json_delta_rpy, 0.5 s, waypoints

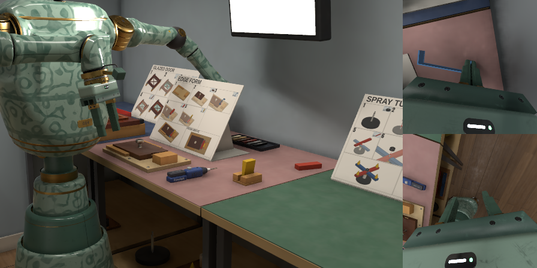R 432 -158 217, 22 8 -97, 26 -97 -2, 56. L 135 762 22, -28 25 -93, 67 74 -1, 1. Base. Camera 1328 -978 486, -57 79 -23, 81 59 1

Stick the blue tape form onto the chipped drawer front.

{"right": {"position": {"x": -0.3, "y": -0.5, "z": 0.2}}, "left": {"position": {"x": 42.4, "y": -21.5, "z": 61.7}, "rotation": {"roll": 0.2, "pitch": -0.3, "yaw": -2.5}, "grip": 0.00}, "base": {"forward": 0.0, "left": 0.1, "turn_left": 0.0}}
